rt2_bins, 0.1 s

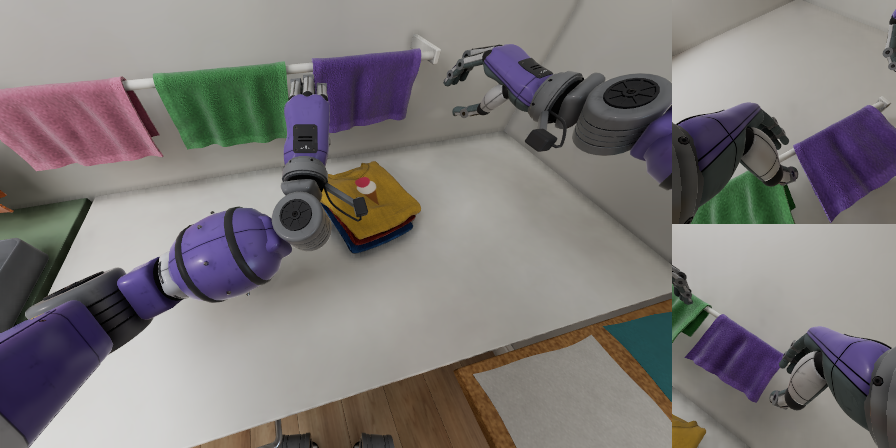R 631 -221 1083, 65 36 -67, 59 32 74, 38, tips 15 21 124, 21 74 125, 4 73 125, -13 74 121. L 592 31 1072, 96 1 -28, -28 0 -96, 38, tips 15 -21 124, 21 -73 126, 4 -74 126, -13 -74 121. Base. Head 0 52. Camera 168 0 1288, 62 0 -78, 0 -100 0

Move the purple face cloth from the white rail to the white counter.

0 137 133 133 129 127 122 154 128 128 128 128 128 128 128 128 128 128 128 128 135 125 132 128 124 134 155 128 128 128 128 128 128 128 128 128 128 128 128 128 128 128 128 128
